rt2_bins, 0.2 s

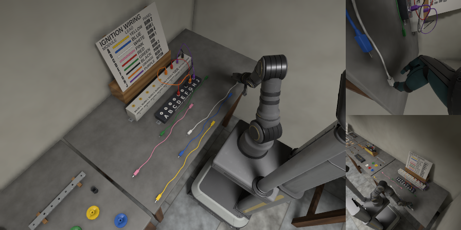R 313 -362 906, -5 -56 -82, 100 -9 0, 16, tips 13 19 104, 13 59 105, 6 36 62. Base. Camera 136 560 1873, 31 -43 -85, -81 -59 1

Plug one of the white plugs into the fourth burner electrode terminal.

0 127 126 124 128 128 128 204 128 128 128 128 128 128 128 128 128 128 128 128
